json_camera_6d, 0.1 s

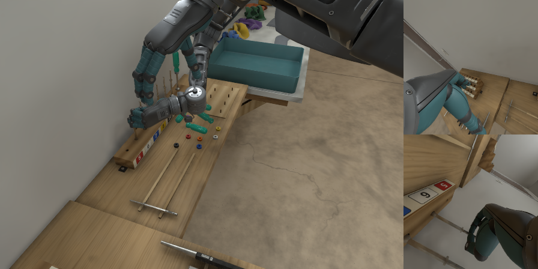R -236 -63 878, -93 -13 33, -34 61 -72, 0, tips 18 37 106, 19 53 108, 6 45 63, -10 43 55. L -56 -94 487, 0 76 65, 79 -39 46, 96, tips 15 12 123, 21 -106 124, 4 -106 125, -13 -107 122. Base. Camera 667, 0 -76 -65
{"right": {"position": [-0.236, -0.063, 0.878], "rotation": [0.107, 0.782, 0.614, -0.342, 0.609, -0.715], "gripper": 0.000, "thumb": [0.018, 0.037, 0.106], "index": [0.019, 0.053, 0.108], "middle": [0.006, 0.045, 0.063], "ring": [-0.010, 0.043, 0.055]}, "left": {"position": [-0.056, -0.094, 0.487], "rotation": [-0.608, -0.518, 0.602, 0.794, -0.394, 0.463], "gripper": 0.096, "thumb": [0.015, 0.012, 0.123], "index": [0.021, -0.106, 0.124], "middle": [0.004, -0.106, 0.125], "ring": [-0.013, -0.107, 0.122]}, "base": [0.000, 0.000, 0.000]}

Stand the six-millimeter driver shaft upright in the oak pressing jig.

{"right": {"position": [-0.236, -0.060, 0.880], "rotation": [0.107, 0.782, 0.614, -0.343, 0.609, -0.716], "gripper": 0.000, "thumb": [0.019, 0.043, 0.103], "index": [0.020, 0.047, 0.105], "middle": [0.006, 0.045, 0.063], "ring": [-0.010, 0.042, 0.056]}, "left": {"position": [-0.056, -0.094, 0.487], "rotation": [-0.608, -0.518, 0.602, 0.794, -0.394, 0.463], "gripper": 0.096, "thumb": [0.015, 0.012, 0.123], "index": [0.021, -0.106, 0.124], "middle": [0.004, -0.106, 0.125], "ring": [-0.013, -0.107, 0.122]}, "base": [0.000, 0.000, 0.000]}
